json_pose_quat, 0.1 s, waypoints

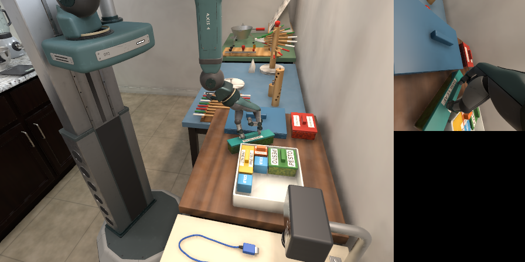R 510 202 58, 30 -23 -93, 62 78 0, 30, tips 15 15 124, 15 76 125, 6 44 67. Base. Camera 746 -420 538, -49 65 -58, 83 56 -7
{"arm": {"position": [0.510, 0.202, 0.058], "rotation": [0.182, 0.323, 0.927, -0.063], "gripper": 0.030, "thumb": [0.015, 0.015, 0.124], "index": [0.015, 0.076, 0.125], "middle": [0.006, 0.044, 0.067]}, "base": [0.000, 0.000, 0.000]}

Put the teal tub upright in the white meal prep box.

{"arm": {"position": [0.510, 0.202, 0.087], "rotation": [0.177, 0.325, 0.927, -0.064], "gripper": 0.015, "thumb": [0.015, 0.023, 0.123], "index": [0.016, 0.067, 0.124], "middle": [0.006, 0.044, 0.064]}}
